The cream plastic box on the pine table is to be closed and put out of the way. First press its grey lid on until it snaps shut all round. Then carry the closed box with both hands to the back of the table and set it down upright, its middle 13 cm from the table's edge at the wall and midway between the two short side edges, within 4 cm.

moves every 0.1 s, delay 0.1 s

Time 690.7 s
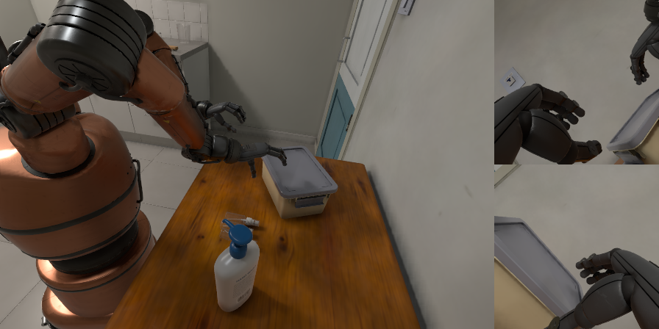C536 R522600384555583511581444516080t513490603i518588605m503585605r490584603e455516331 L498591430577555466450584522034t512484605i517438605m503437605r489437602e410533487

Rt500503501i500498501m500497500r500499500 L500500500
R500501500501500496500t500512501i500483501m500488500r500488500 L504503496
R500504499502500491500i500484501m500488500 L510508491500499500500
R501508498503500487500t500512500m500488500r500489500 L515512487
R501508498503499485500t500510500i500489500m500488500r500488500 L516513486
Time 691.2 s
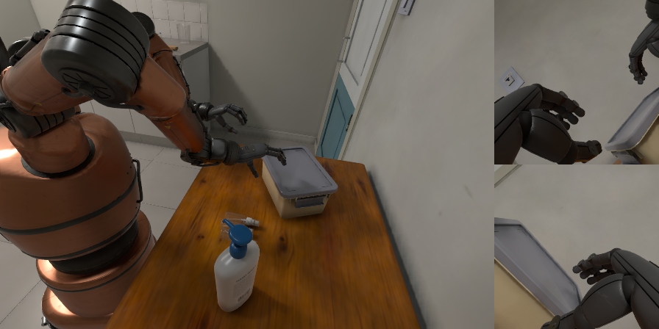C536 R522600384560579512578439516065t513499605i518575606m503579605r490580602e456520329 L501593429577555467450584522034t512484605i517438605m503437605r489437602e412535486

R501508498503499484500t500512500i500493500m500488500r500488500 L516512487
R501509498503500484500t500511500m500490500r500489500 L516512487500499500500
R504509499503500486500t500504500i500496500m500495500r500495500 L516512487
R507509500502500490500t500503500m500497500r500497500 L516512487
R509509502501500494500t500501500i500499500m500499500 L516512487500499500500
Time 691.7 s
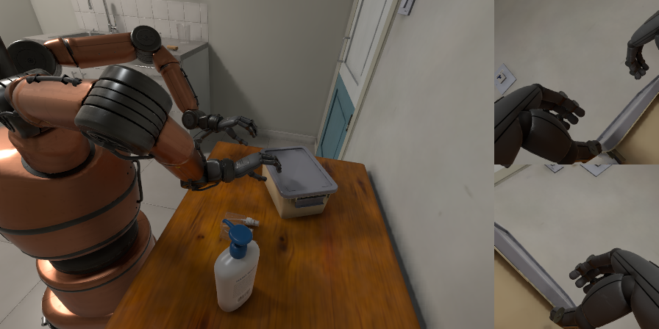C536 R524605383579559516558419512038t513514605i518565605m503564605r490564602e461538327 L510600422577555468450584521034t512484605i517438605m503437605r489437602e419544478

R509508502t500510498i500495499m500497499 L516512487
R507505502t500501500i500498500m500499500 L514511489
Rt499500500i500499500 L513510491
Rt500497501 L512508493
Rt500499500i500501500 L511507495
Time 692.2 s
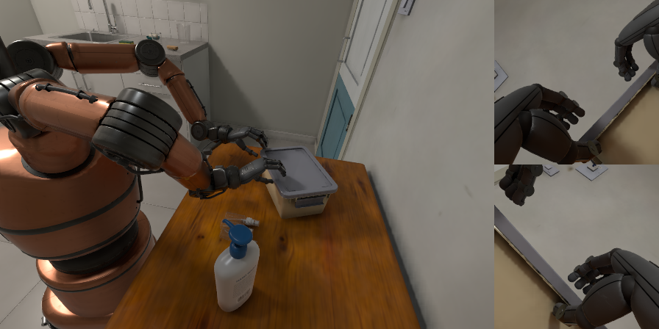C536 R528608384582555517553416511032t512517604i518561605m503562605r490563602e463544328 L518607415577555468449584521034t512484605i517438605m503437605r489437602e423553469

L507505497
hold
L500500500
hold
Rt500502500i500498500m500498500r500497500 Lt500496500i500502500m500502500r500502500
R501500500t500505500i500495500m500495500r500495500 L500500499t500494500i500505500m500505500r500505500
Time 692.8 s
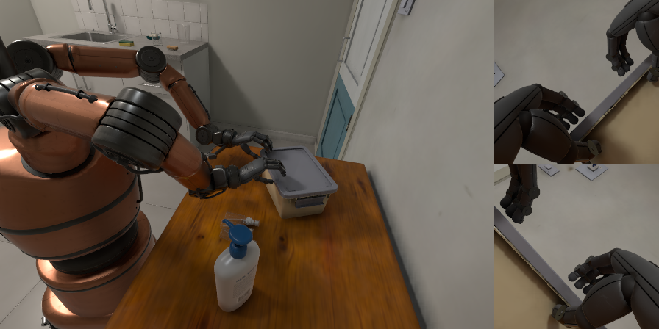C536 R528608384582555517554416511033t512516604i518562605m503562605r490563602e463544328 L521609414577555468449584521034t512484605i517438605m503437605r489437602e424556466

R502501500r500495500 L501500499t500494500
Rt500504500i500495500m500495500r500495500 L502500499t500500499i500505500m500505500r500505500
Rt500504500i500495500m500495500r500495500 L501500500t500502500i500505500m500505500r500505500
Rt500504500i500495500m500495500r500495500 Li500505500m500505500r500505500
Rt500504500i500495500m500495500r500495500 Li501500500m500505500r500505500
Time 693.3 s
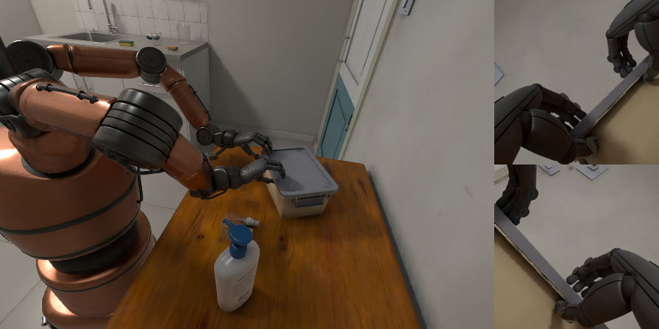C536 R529608384582555517554416511021t513522604i518556605m503556605r490556602e463544328 L522609414577555468449584521024t513480604i517444605m503444605r489443602e424557465

Rt500499500i500495500m500495500r500495500 Li500499500m500505500r500505500
Ri500495500m500495500r500495500 Lm500505500r501500500
Ri500495500m500497500r500494500 Lm500505500
Rt500503499i500499499m500499499r500499499 Lt500497500i500502500m500501500r500502499
R500500500t501512497i500496498m500498499r500498499 Lt501490498i500506498m500502498r500502499
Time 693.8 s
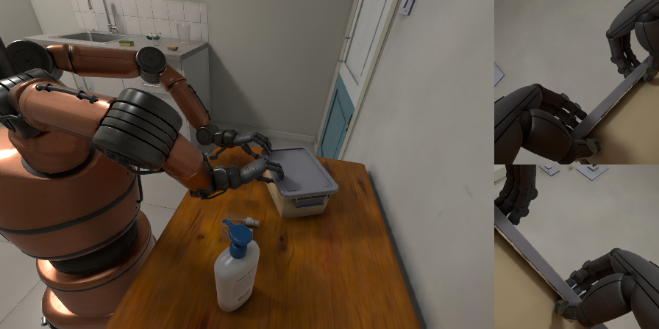C536 R529608384582555517553416511015t512521605i518549606m503550606r490550603e463544328 L522609414578555468450584521023t512482605i518443606m503450606r490446602e424557466

R500501500t502522493i499491496m500496498r500496498 Lt501491498
R500500500t503530488i499485493m500492496 Lt500492499i500506499m500504499
Rt503528489 Lt499494499
Ri499485494m501491496r501494498 Lt499495499i500505499
hold
R500493500 L500496500r500500501
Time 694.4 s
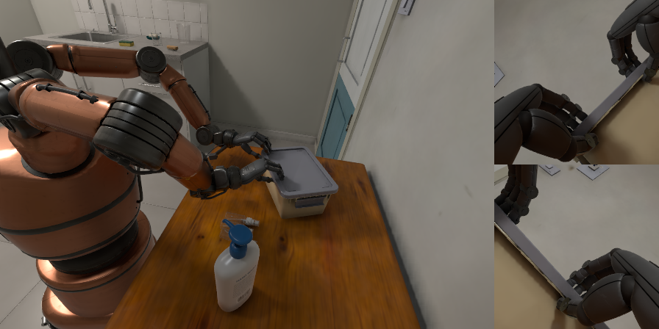C536 R529608384582555517554417512011t512525604i517548605m503549605r489550603e463544328 L522609414578555468450584521015t514476604i518446606m503451606r490447602e424556466

R500485500 L500488500500500499500r500500501
R500480497501500499500e494486494 L500481497t499494499i500505499m501503499r500501500
R499478493501501498500 L501478493500501499500t499493498i500506499m501503499r500502499
R500483485501502498500 L503484485500502499500t500491498m501504499r500502499
R502491476500503499500 L505492477500503499500t500490497i499506498m500504498
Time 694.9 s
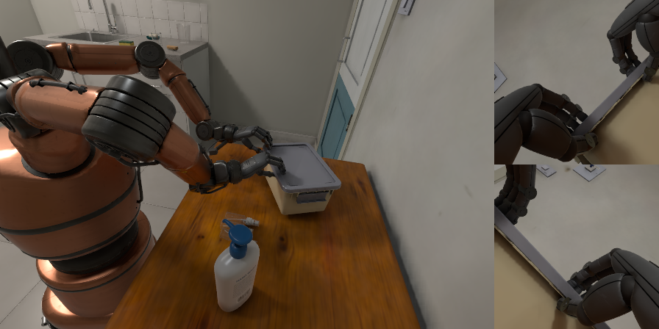C536 R529601383582554517553416511010t512525604i516548605m504549605r489550603e461538326 L522602412578554468451584521014t514476604i518447605m503452606r490448602e424552466

R503497470500504499500 L506498471500504500500t500488497i499507498m500505498
R503498469501504499500 L507499469500504500500t500487497i499508498
R503498469501504499500 L507499470500504500500t500486496m500505498r500501500
R503499470500504499500 L507499470501504500500t500485495i500509497m500506497
R503499470500504499500 L507500470501504500500t500484495i500510497m500507497
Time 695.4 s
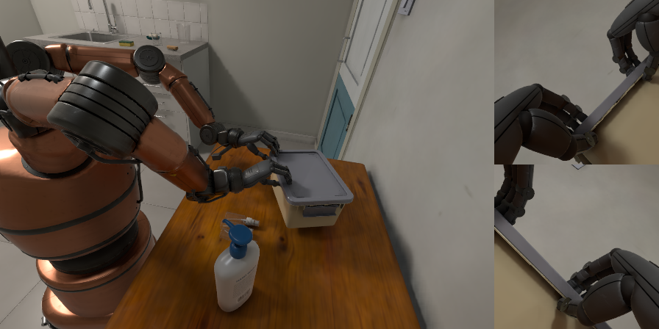C536 R531599368583554511553416507011t512525604i516549605m504549605r489550603e457534321 L526600398576553462453585524012t514475604i517448605m503452606r490449602e426554456

R503499469500504499500 L506500470500504500500t500483494i500511497m501508497r500501500
R502499470500504499500 L506500470500504500500t500481494r500502500
R502500471500504499500e492501490 L507501471500503500500t500480493i499512496m501508496
R502505478500503499500 L505507478500502500500
R501512487501502499500 L503513487t500478491i499513495r500503499
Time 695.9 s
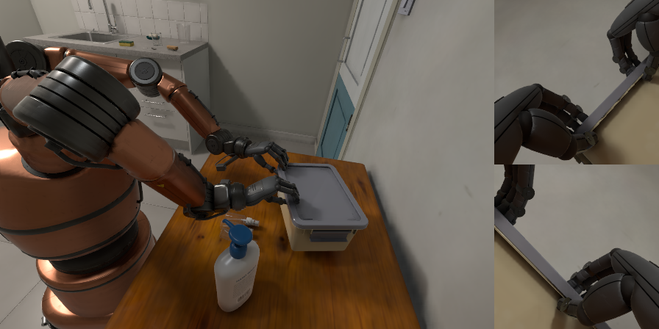C536 R532599351584554505554416504011t512525604i516549605m504549605r489550603e452532316 L530601381573553457455585528012t515475604i518448606m503453606r490450602e427561441

R501516495 L501517495500501501500
R500515499m500492496r501493497 L500516499t501476490i500514495m501509495
R499512500 L500513500
R499508500500500500500 L500509500501500501500t501474489i500515494m501510495
R500505500 L499506500501500502500
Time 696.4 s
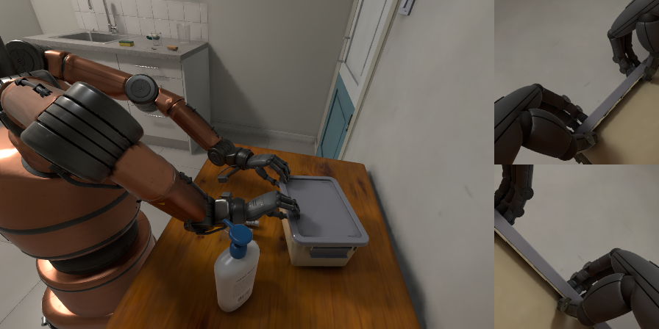C536 R533607347584554504554416502010t511525604i516549605m503549605r490550603e453539315 L531608378572553456455585528011t515474604i518449605m504453606r489450602e426570433

L499505500t501472488
hold
R500500500500500501500 Lt501472487i498516494m500511494
hold
Lt501475490i498514495m500511495
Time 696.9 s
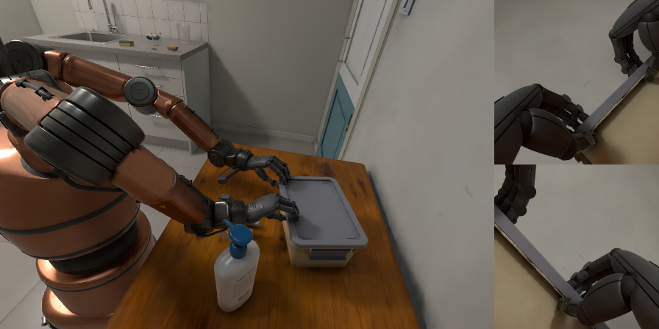C536 R533608347584554504554416503010t512525604i516548605m503549605r490550602e454540315 L531609378573553456455585528011t515474604i519449605m504452606r489449602e425571433

Lt500488497i499507498m500505498r500502499
Lt500501500i501500500m500499500r500499500
Lt500503500i501498500m500498500r500498500
Lt500505500i501496500m500496500r500496500
Lt499512500i500489499m500489499r500492500
Lt499508500i499489499m500489498r501492500
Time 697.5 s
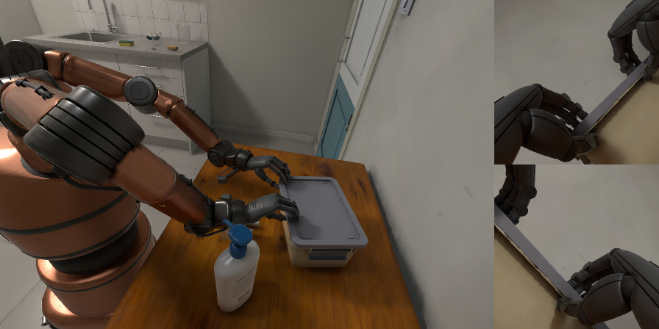C536 R533608347584554504554416503010t512525604i516548605m503549605r490550602e454540315 L531609378572554456454584529020t514478605i519444606m504448606r489446602e425571433

Li499490499m499487498r501491500
Lt499500500i499498500m499494500r500494500
Li499502501m499498501r500498500
Lm500501501
L495496503i500503500m500502500r500501500
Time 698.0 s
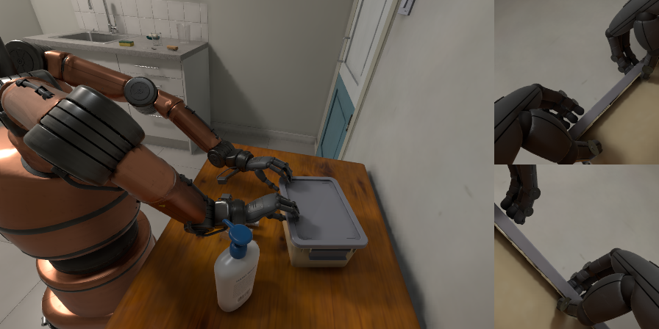C536 R533608347584555504554416503010t512525604i516548605m503549605r490550602e454539315 L531610378571554456454584529036t513484605i518435606m503436605r490436602e425571433

L489490508
R505500499500502500500 L484485515
R512500496500504500500 L482484520
R518500494501506500500 L483483527
R520500493501507500500 L486483533
